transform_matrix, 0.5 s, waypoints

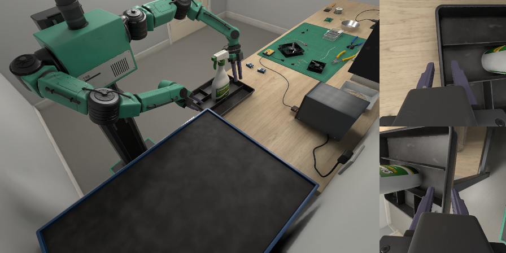R 309 286 50, 15 60 -79, -9 -78 -61, 30. L 339 585 48, 40 -20 -90, -11 -98 16, 30. Camera 812 -232 752, -48 43 -76, 73 68 -9
right matrix: 0.985 -0.090 0.149 0.309 -0.162 -0.784 0.599 0.286 0.063 -0.614 -0.786 0.050; gripper: 0.030
left matrix: 0.912 -0.112 0.395 0.339 -0.036 -0.980 -0.196 0.585 0.409 0.164 -0.897 0.048; gripper: 0.030

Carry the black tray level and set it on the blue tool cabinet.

right matrix: 0.985 -0.088 0.151 0.311 -0.162 -0.783 0.600 0.292 0.065 -0.616 -0.785 0.036
left matrix: 0.911 -0.112 0.397 0.344 -0.037 -0.980 -0.193 0.584 0.411 0.162 -0.897 0.027
